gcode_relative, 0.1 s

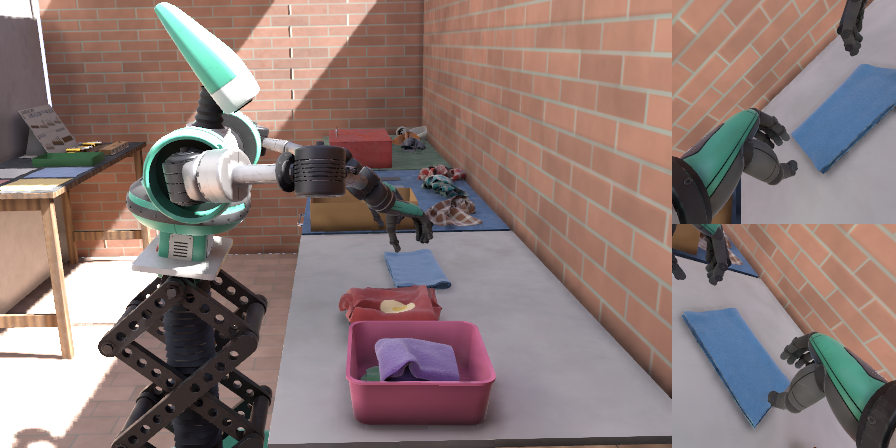R 525 45 112, 17 10 -98, 85 49 20, 54, tips 15 13 124, 21 82 125, 4 82 125, -13 82 122, -27 85 109. L 496 279 104, 22 -5 -97, -95 21 -22, 33, tips 15 -23 124, 21 -70 125, 4 -71 125, -12 -71 121, -27 -73 109. Base. Camera 348 -1544 600, 0 96 -27, 100 0 -2

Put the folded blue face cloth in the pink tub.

T1 G91 G1 X1.4 Y4.7 Z1.6 A-0.4 B0.4 C3.6 S79.3
T1 M100 (thumb) 0.0 -1.7 0.0
T1 M100 (index) 0.0 2.0 0.0
T1 M100 (middle) 0.0 1.8 0.1
T1 M100 (ring) 0.0 2.2 0.0
T1 M100 (little) 0.0 1.6 -0.9
T2 G91 G1 X-0.9 Y5.3 Z4.0 A0.0 B0.0 C0.0 S32.9
